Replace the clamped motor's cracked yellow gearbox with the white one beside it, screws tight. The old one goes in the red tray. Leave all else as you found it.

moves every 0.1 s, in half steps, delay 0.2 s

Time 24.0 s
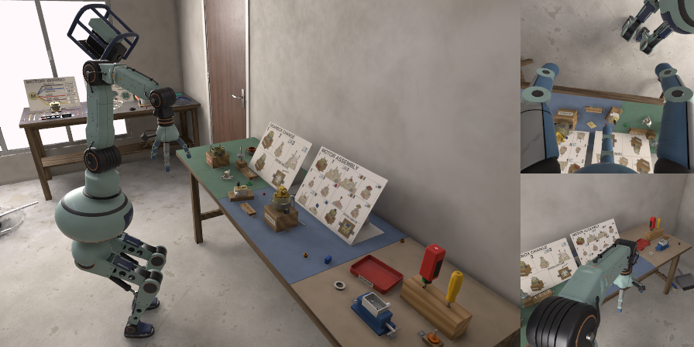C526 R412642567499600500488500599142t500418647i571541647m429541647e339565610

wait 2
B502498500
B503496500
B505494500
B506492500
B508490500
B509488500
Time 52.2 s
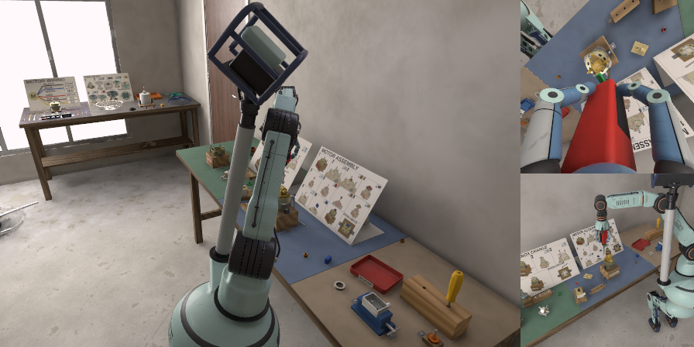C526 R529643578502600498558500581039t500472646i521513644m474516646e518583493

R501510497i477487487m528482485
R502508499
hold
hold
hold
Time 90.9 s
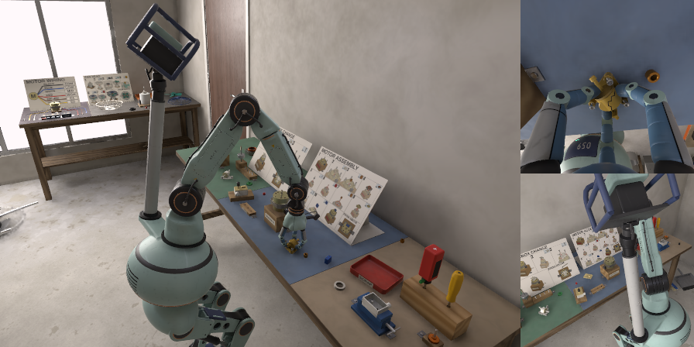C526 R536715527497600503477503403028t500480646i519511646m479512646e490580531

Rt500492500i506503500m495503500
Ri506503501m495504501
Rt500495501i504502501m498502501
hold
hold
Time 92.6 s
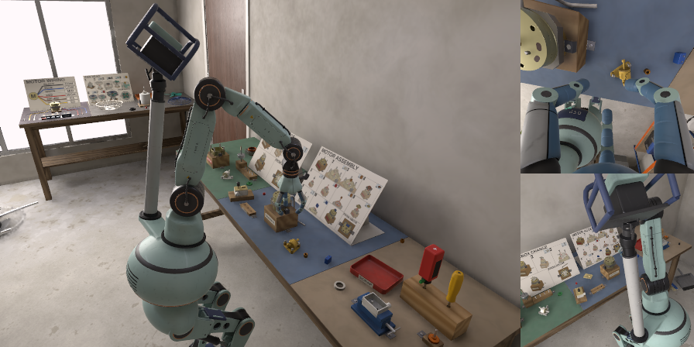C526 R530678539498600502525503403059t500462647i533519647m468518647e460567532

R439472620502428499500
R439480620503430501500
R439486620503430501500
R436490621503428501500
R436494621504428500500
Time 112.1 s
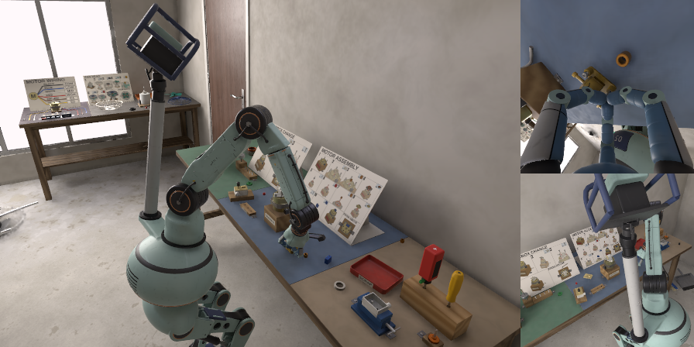C526 R535713519492588546439533427003t500490633i508504633m492505633e499586514

hold
R501496502500498500500
hold
R500500500
R500498500
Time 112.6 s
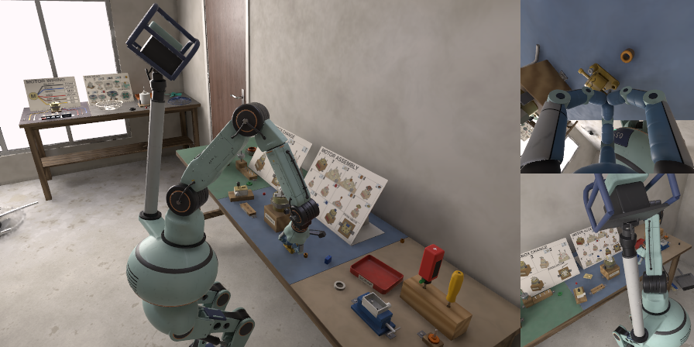C526 R535709519492588546440533427003t500490633i508504632m492505633e496584515

R501484502
R500468509499496498500
R500448529492480493500
R500434551487464486500
R499428573483452484500
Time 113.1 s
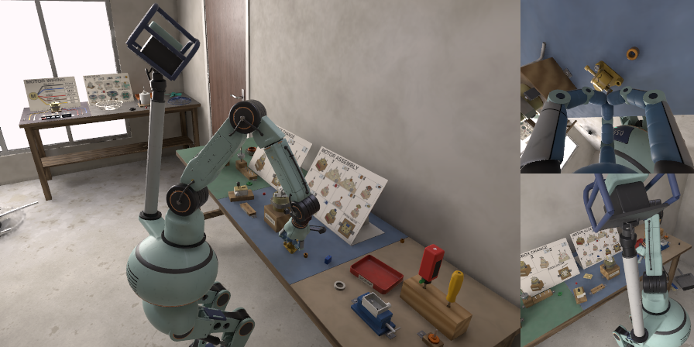C526 R535705520491589545443533425003t500490633i508504632m492505633e494582516

R498430585481444483500
R499432587480442485500
R500430589481442489500
R498430589483442492500
R499432587482442495500
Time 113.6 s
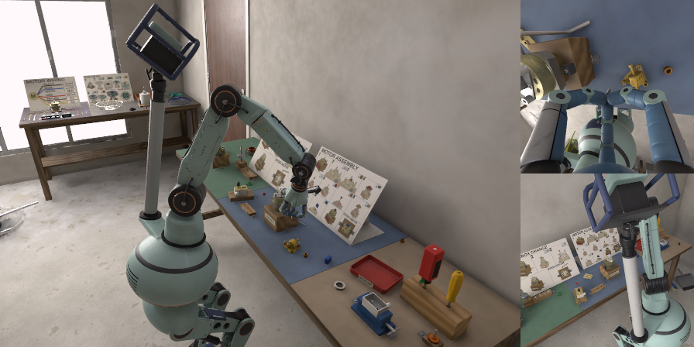C526 R535686540488597523490522403003t500490633i508504632m492505633e476572530

R500432589484440499500
R498440585485444501500t500504497i497498498m504497497
R498468572489460501500
R498496556495478503500
R499516531i496498498
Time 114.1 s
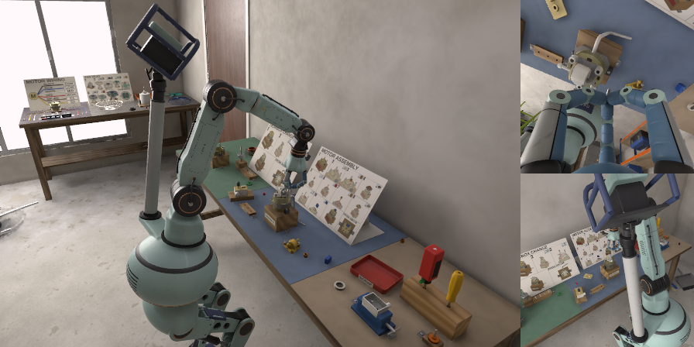C526 R535669562485599500541506409003t500490633i508504632m492505633e469570536

R502524513t500503498i497499499m503497498
R501520502
R500514500502500499500
Ri497498498
hold
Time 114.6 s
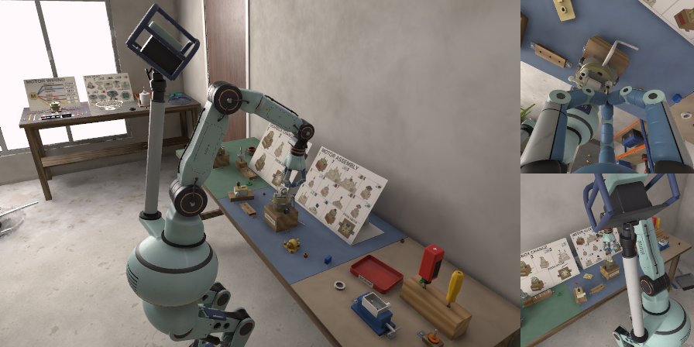C526 R535673568484599498546505412003t500491633i508504633m492505633e473572540

R500500500
hold
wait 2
R498502501498500496500
R499504503498500492500
R496506500499500494500
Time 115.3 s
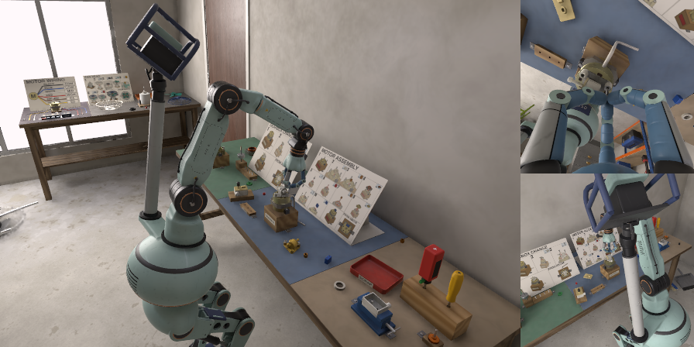C526 R535673568485599498547505412003t500491633i508504633m492505633e473572540

R496508495500500496500m504498497
R497508495
R498506496499500498500
R496506497
R496506497
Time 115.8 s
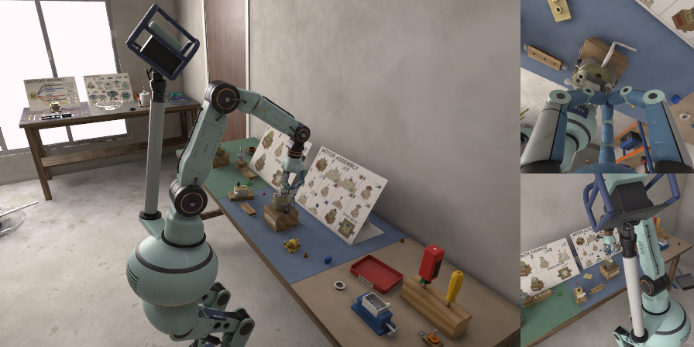C526 R534675568489599497547503412003t500491633i508504633m492505633e471571539

R499504498
R502504499
R501506502
hold
R500500500
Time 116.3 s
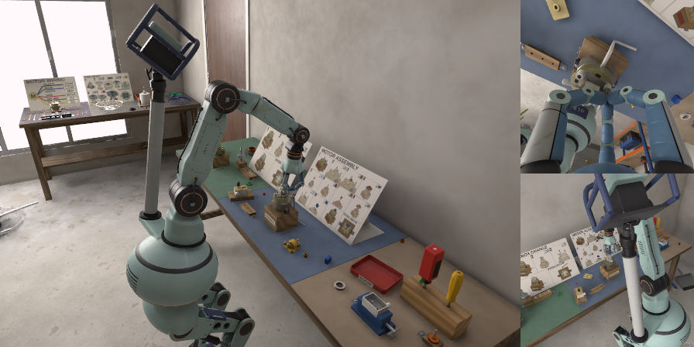C526 R534677567490599497547502412003t500491633i508504633m492505633e471571539

Rt500502499i496498497
hold
hold
hold
hold
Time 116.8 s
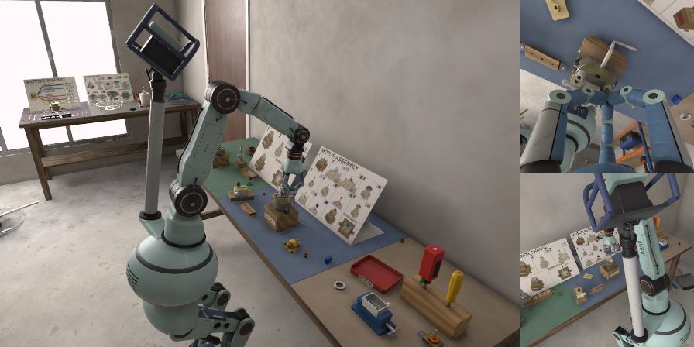C526 R534677567490599497547502412003t500491633i509504633m492505633e471572539

R497500499502500495500
R497500499504500489500
R496500497504500489500
R497502499505500491500
Ri495498496
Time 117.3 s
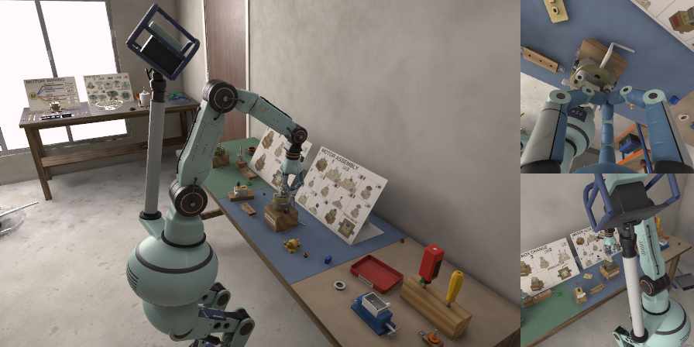C526 R534677567494600499547501412003t500490633i509504633m492505633e469571539

Rt500503498
Ri494498496
hold
hold
hold
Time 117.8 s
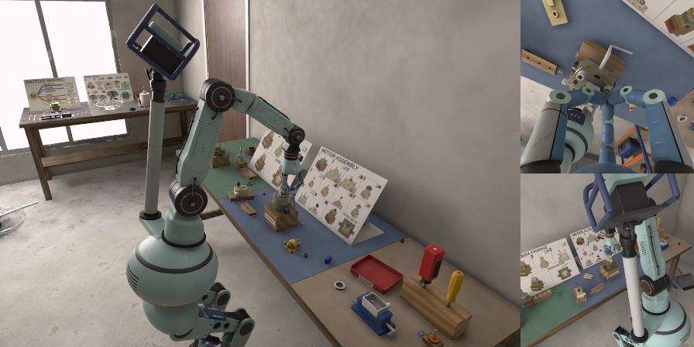C526 R534677567497600500547501412003t500490633i509504633m493505633e467570538

hold
Rt500501499i497499498m501499499
Rt500499500i500499500m501500500
Rt500498500i502501500m498501500
Rt500496500i504502500m496502500
Ri503502500
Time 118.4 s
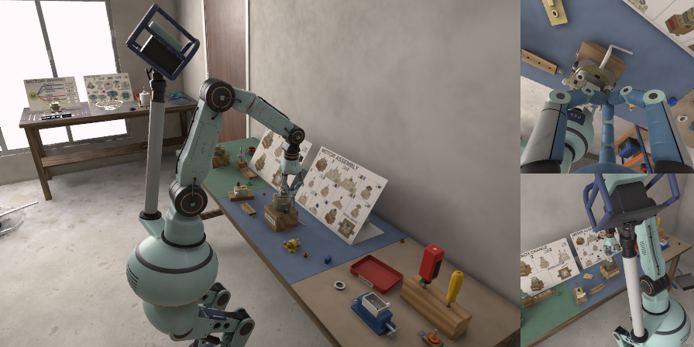C526 R534677567497600500547501412003t500490633i509504633m493505632e467570538

hold
Rt500497501
Rm497501502
Rm497501502
Rt500497502m496500502
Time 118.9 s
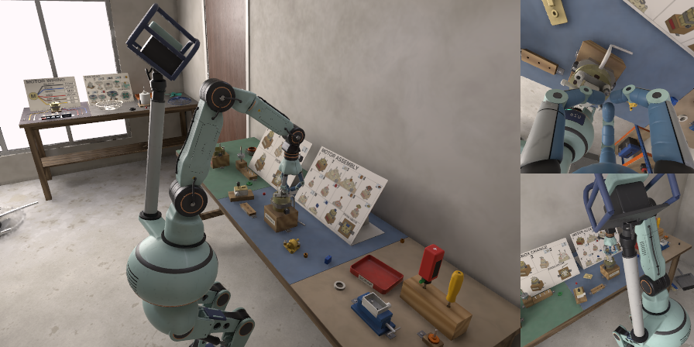C526 R534677567497600500547501412009t500488632i512506633m491507631e467570538

Rm496500502
Rt500497502
hold
R498494501t500497502m496499502
R499480498t500496502
R505480482497514504500
R512496461495538509500t500499500m500499500
R519518447493554512500t500502499m502500499
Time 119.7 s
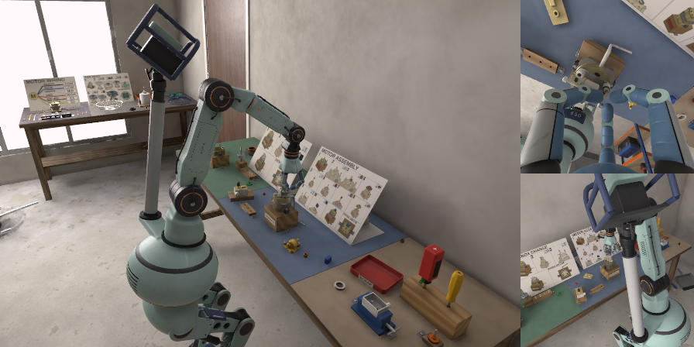C526 R534674566497600500546501411013t500484634i512506633m487507634e466569537

R521534441489560514500t500503499
R519542442486562513500m502500499
R520544444484562514500
R519544442484562512500
R520544444481562511500
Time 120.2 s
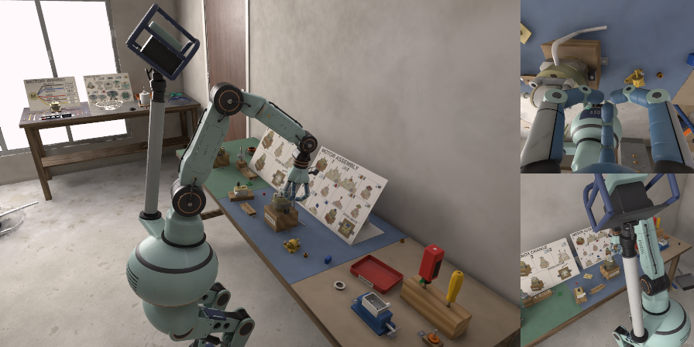C526 R538681552484599496496495400011t500486633i512506633m488507633e475573537

R518544445478560510500
R520546444478560510500
R516548446477560508500
R514554451476560509500
R511558462475550508500
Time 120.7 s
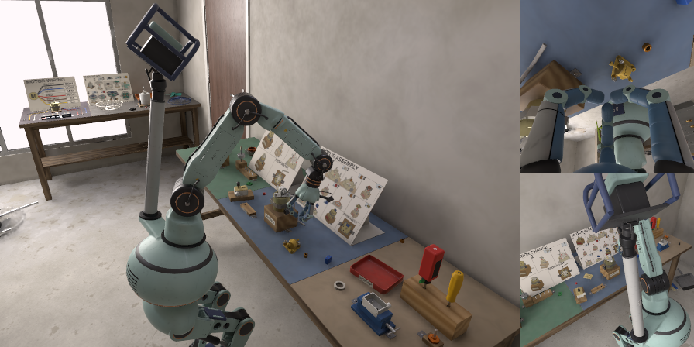C526 R543693536469595492444475421011t500487633i512506633m489507633e491581536

R506560475480536505500
R500552487488522503500
R497540495496510500500
R499526498
R498516501
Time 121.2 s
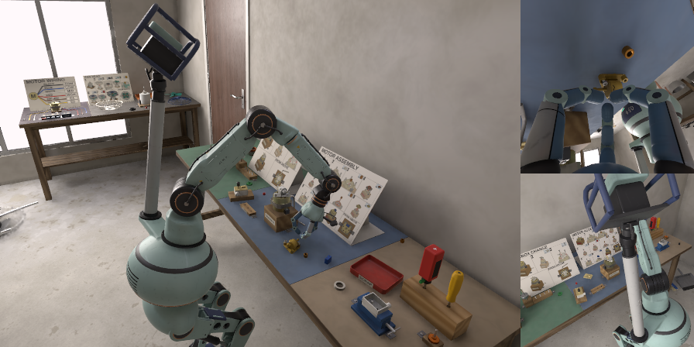C526 R544707529460591489423460451011t500487633i512506633m489507633e504592535

R500510500
hold
hold
hold
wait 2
R497506499
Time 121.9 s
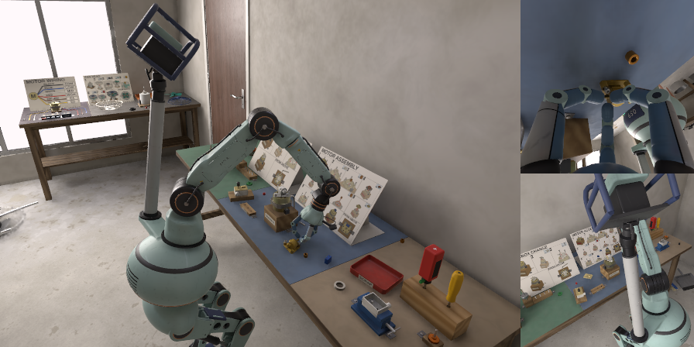C526 R544711528461591489422461451011t500487633i512506633m489507633e506593535

R494514496
R492518497
R494518496500498500500
R495514498
R495510498
R497506499
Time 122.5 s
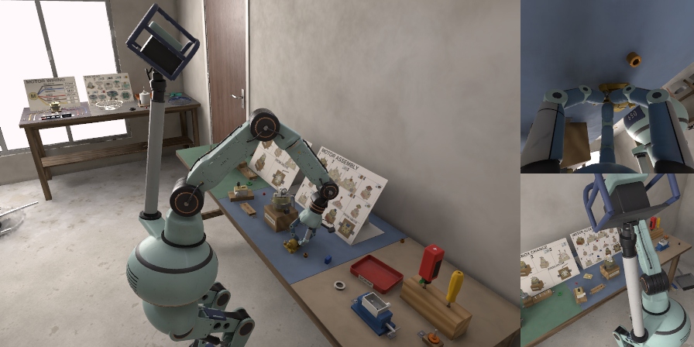C526 R543714528461591489422461450011t500487633i512506633m489507633e507594535

hold
hold
hold
Rt500504499i496498499m502498500
Rt500505499i495498499m504497500
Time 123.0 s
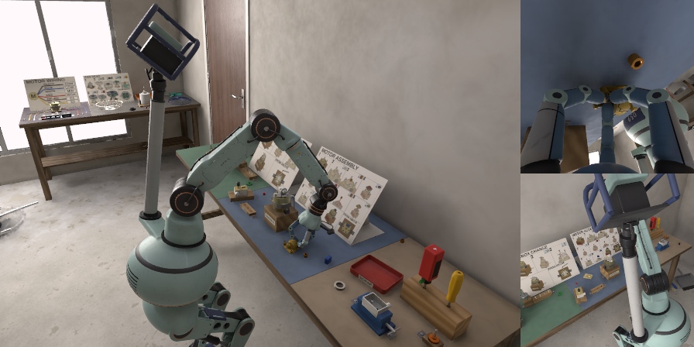C526 R542716528461591488423461450010t500487633i512506633m489507632e507595535

Rt500505500i495498500
Rt500505500i501501500m500500501
Rt500504501m500501500
Rt500500499i497499498m503499498
Rt500501498i494497497m505496496
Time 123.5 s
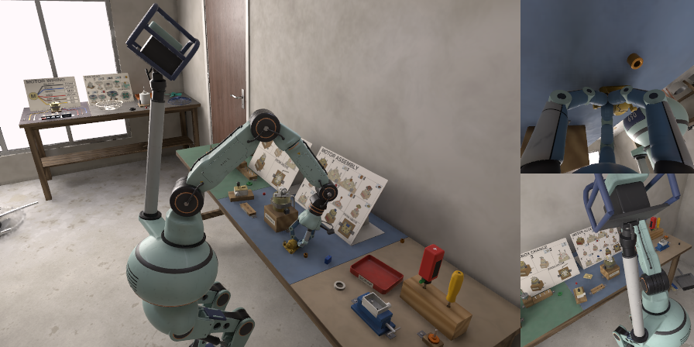C526 R542715528461591488423461450003t500492633i509505633m490505633e507595535

Ri495497498m505496497
Rt500501499m504497498
hold
Rt500502498i495498497
hold
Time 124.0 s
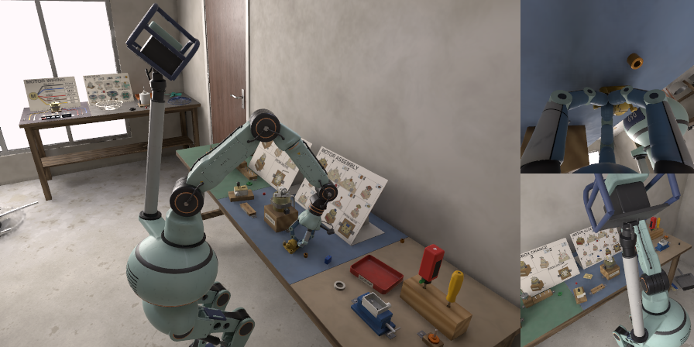C526 R542715527461591488423461450003t500492632i509505633m490505633e507595535

Ri495499497
R500496500
R500490500
R500484500
R500482500
